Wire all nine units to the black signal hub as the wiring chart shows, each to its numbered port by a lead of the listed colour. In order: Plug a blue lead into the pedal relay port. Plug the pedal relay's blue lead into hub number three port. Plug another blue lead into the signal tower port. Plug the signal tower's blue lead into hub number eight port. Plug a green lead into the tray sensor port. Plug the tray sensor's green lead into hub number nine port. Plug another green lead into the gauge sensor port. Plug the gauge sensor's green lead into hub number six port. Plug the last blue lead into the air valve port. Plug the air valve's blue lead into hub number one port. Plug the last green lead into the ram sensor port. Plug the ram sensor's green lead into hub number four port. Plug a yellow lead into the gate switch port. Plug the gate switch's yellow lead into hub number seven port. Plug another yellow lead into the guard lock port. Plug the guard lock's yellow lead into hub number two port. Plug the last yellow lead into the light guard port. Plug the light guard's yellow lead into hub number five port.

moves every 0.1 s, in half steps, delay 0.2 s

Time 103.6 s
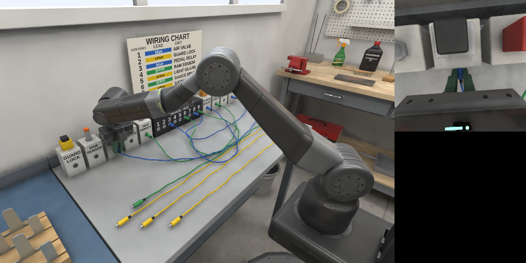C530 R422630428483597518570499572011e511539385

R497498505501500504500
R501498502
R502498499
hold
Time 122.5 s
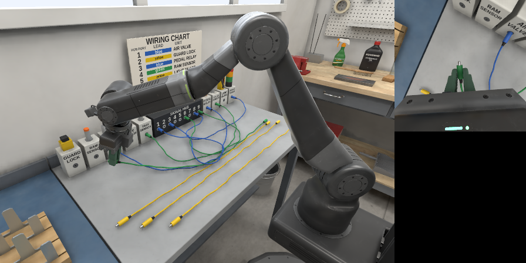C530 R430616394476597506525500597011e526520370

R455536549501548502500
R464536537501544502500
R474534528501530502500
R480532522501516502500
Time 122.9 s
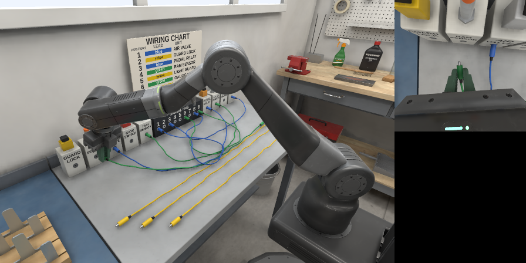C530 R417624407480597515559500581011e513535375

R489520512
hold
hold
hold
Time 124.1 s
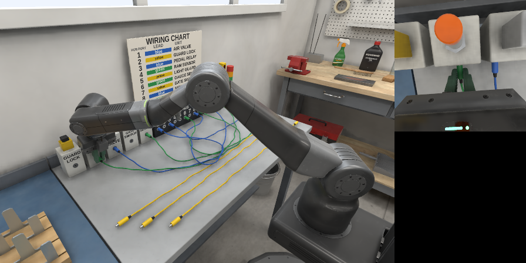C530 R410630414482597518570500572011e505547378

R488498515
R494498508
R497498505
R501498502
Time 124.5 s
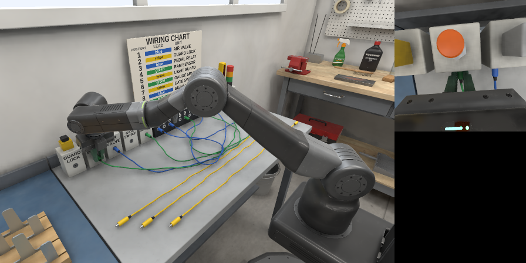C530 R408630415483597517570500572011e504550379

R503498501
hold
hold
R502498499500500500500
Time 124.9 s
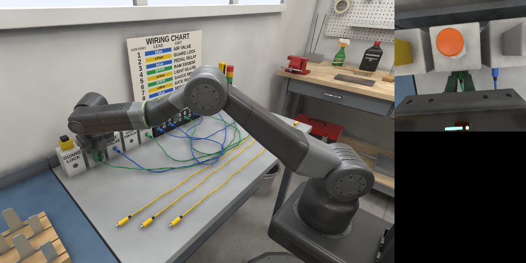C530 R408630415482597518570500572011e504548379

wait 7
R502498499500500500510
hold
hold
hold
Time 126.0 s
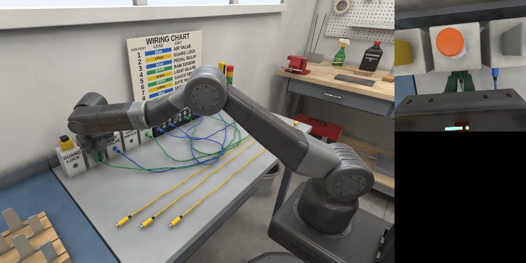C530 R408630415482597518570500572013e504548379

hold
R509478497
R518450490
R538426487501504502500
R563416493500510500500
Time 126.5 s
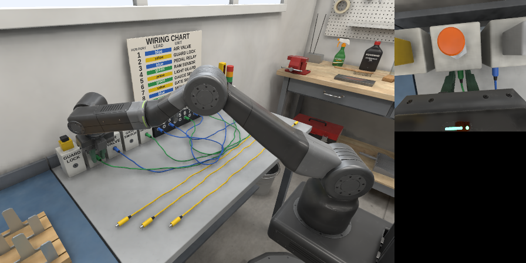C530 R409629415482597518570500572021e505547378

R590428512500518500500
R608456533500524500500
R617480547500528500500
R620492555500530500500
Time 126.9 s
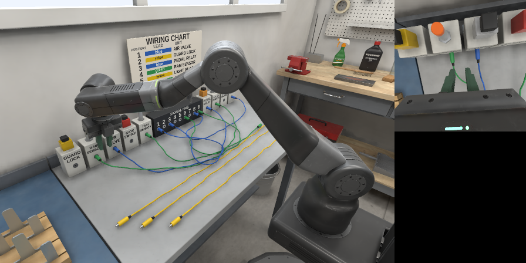C530 R421614414483597519575500567021e516531377

R618496557499528498500
R619496559499528498500
R617498560502530499500
R617498560502530499500
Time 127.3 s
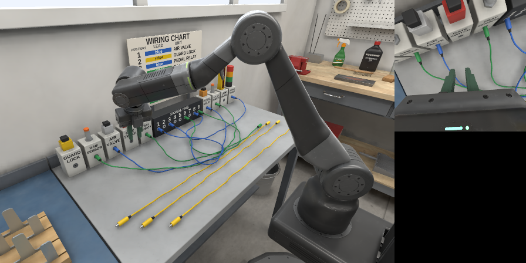C530 R445611425487597522587501550021e531517381

R617498560499528498500
R617498560499528498500
R617498560499528498500
R615498560500530500500
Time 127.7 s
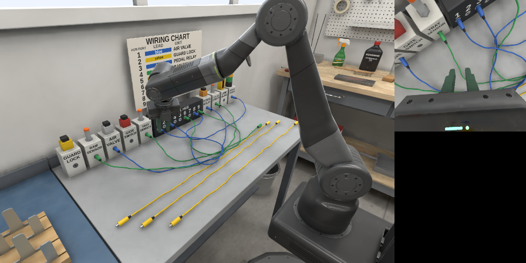C530 R470611438492597525595500530021e545509385

R615498560500530500500
R617498558499528498500
R617498558497528499500
R615498560497528499500
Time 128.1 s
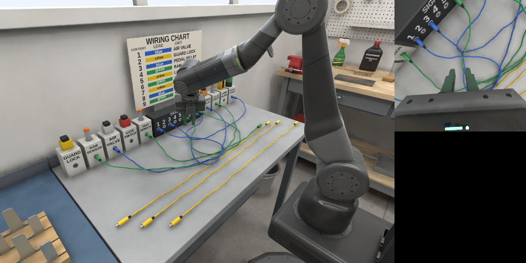C530 R494611451497597525600501509021e556504388

R615498560499528498500
R615498558499528498500
R615498558500530500500
R615498558500530500500
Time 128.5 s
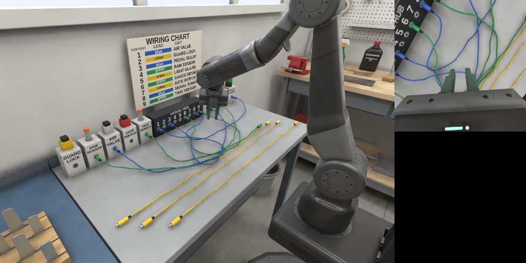C530 R519611464503597523599500489021e566501392

R615500558502528499500
R615502560502528499500
R613514559503528497500
R610532556503528497500
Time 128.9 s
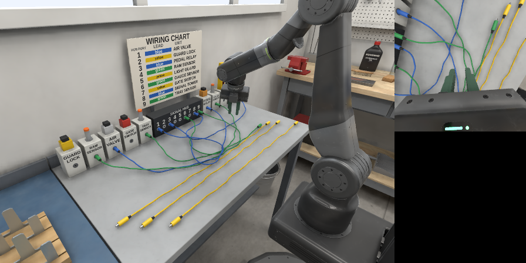C530 R540611475506597522595500470021e573500397

R599554549503528497500
R586572543503528497500
R568574532502526499500
R553564525502522499500
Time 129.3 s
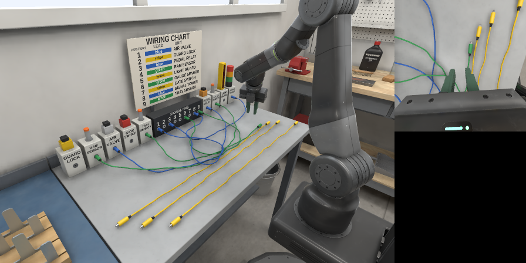C530 R564616487512597521587500451021e577503407

R534542514502514499500
R515518506
R502502499
hold
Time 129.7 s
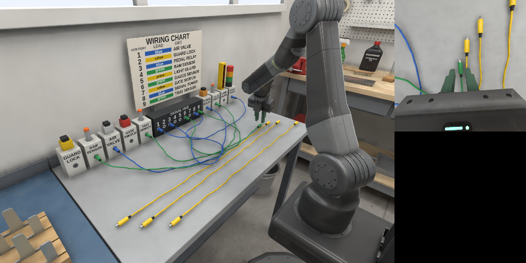C530 R577630494516597520577500436021e577509419

hold
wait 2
R499498496
hold
R499498498
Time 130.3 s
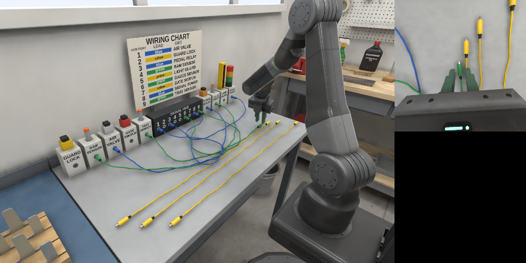C530 R578632494516597520577500436021e577509419

hold
hold
R497510499
R496520499
R497522499
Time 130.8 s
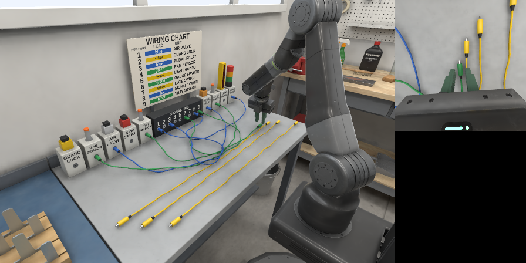C530 R578632494516597520577500436021e577509419

R499518498
R498512501
R495504504
R495498504
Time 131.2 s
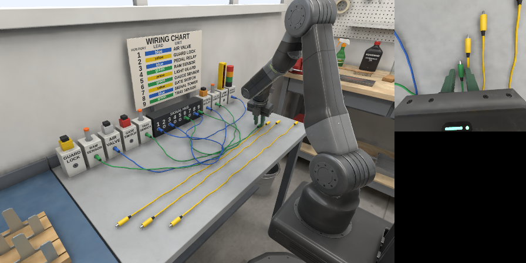C530 R577636494516597520577500436021e576511422

R494498502
R497504499
R499508498
R501508497
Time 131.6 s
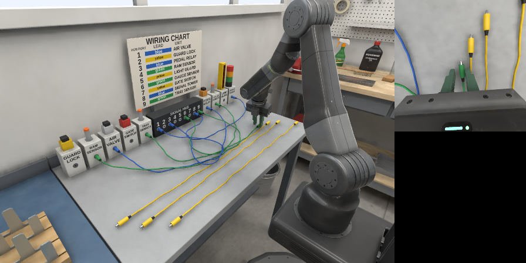C530 R576637495516597520577500436021e575512423

R501504497
hold
R501500497
R501500497500500500479
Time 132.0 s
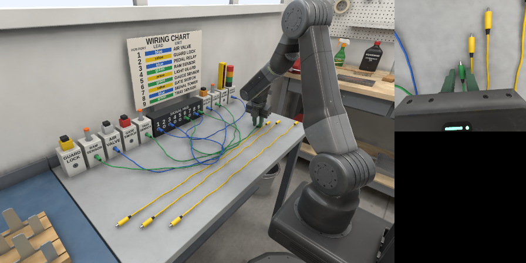C530 R576639495516597520577500436021e575512424

hold
hold
hold
R499498498
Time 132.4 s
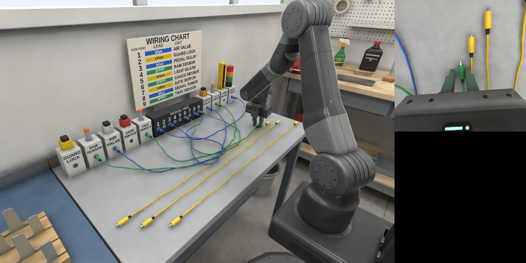C530 R577639495516597520577500436014e575512424

hold
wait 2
R501472497500492500500
R499446498500484500500
R497430492500470500500
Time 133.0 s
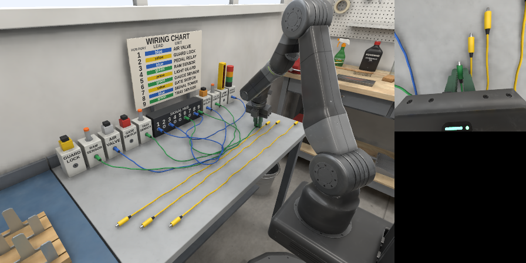C530 R576638495516597520577500436011e575512424

R490428484498458501500
R473428465494450502500
R452434446492448503500
R427446434492450503500
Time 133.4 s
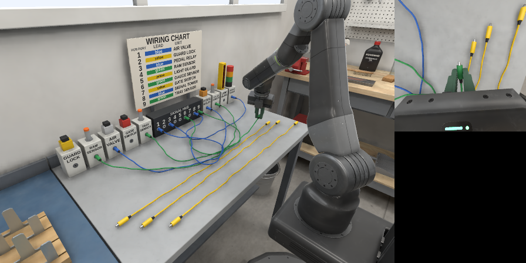C530 R575624493511597522590500457011e579506414

R405458431492450503500
R390474438496450501500
R383488447498450501500
R377498459500448500500
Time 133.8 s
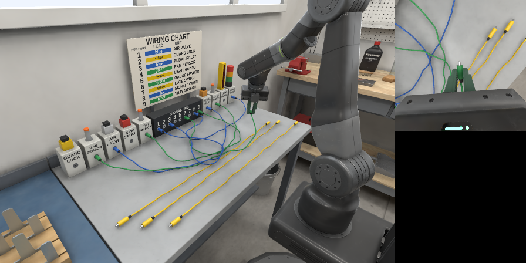C530 R558613480501598520600500494011e580500400

R373500469503448501500
R370500478506448504500
R371500486506448504500
R370502497506450504500
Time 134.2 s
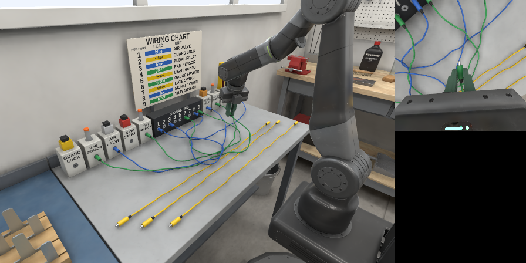C530 R532612472494598520595499531011e573500395

R370506508506450504500
R375522517503458503500
R386540524501468502500
R400560529499482503500
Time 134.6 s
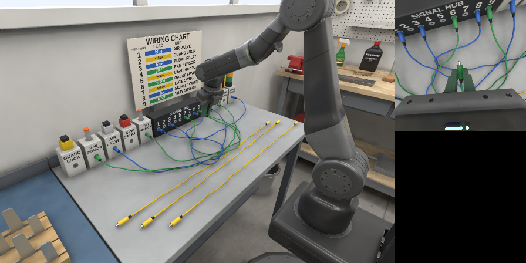C530 R505613472484597520577499563011e562504398

R416568533
R438560529
R457546523
R477526514
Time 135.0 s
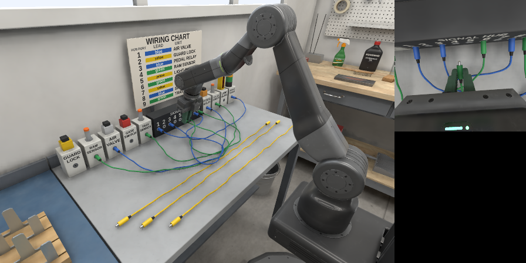C530 R486624477482597517569500572011e546515408

hold
hold
hold
hold
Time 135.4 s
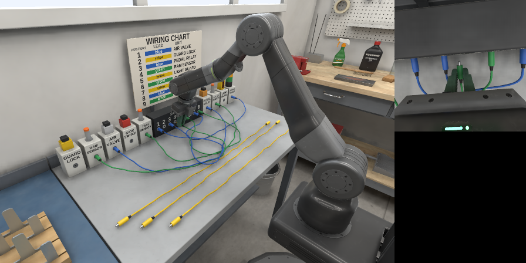C530 R480630481481597518570500572011e541521412

hold
R503500501
hold
hold
R502498499
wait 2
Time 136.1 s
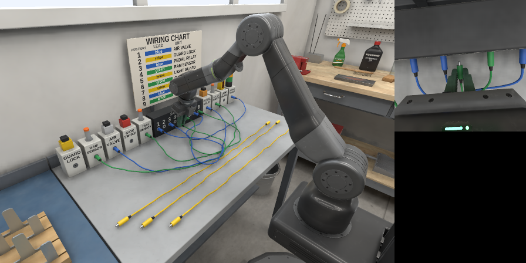C530 R480630481481597518570500572011e541521412

R497498505
R491498510
R489498512
R489498512
R489498512
R487498513
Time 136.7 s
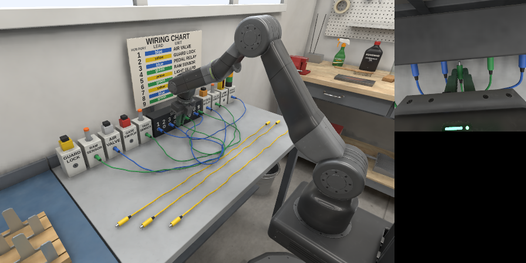C530 R479630483481597518570500572011e540523413

R488498515
R486498515503500501500
hold
hold
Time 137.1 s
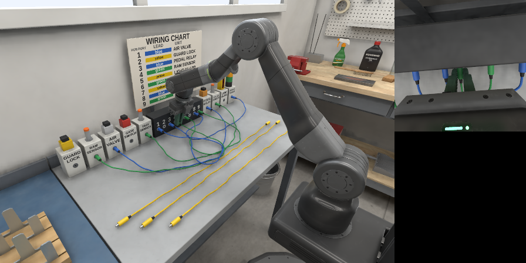C530 R477630484482597517570501572011e538525414

R497498505
R501498502
R502498499
hold
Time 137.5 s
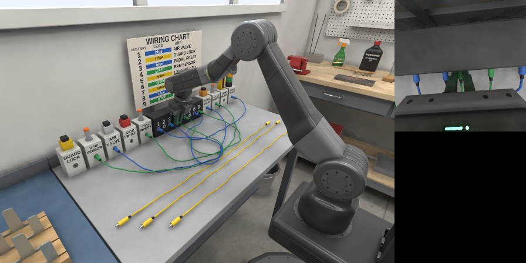C530 R476630485482597517570500572011e538525415

hold
R501498502503500501510
hold
hold
hold
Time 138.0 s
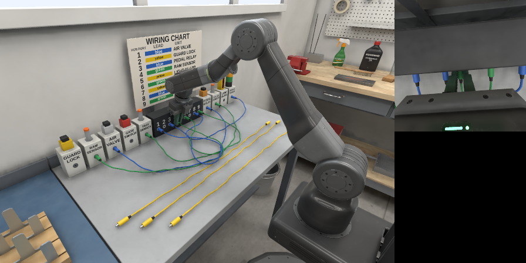C530 R476630485482597518570500572011e538525414

R508484493
R516456484
R516428465500496500500
R512414443500486500500
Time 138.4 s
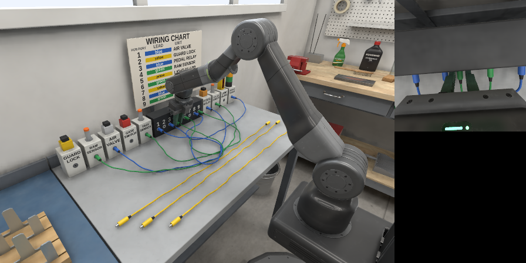C530 R477629485481597518570500572021e538524414

R497426417500476500500
R478454396500466500500
R465482383499460498500
R461496378499458498500
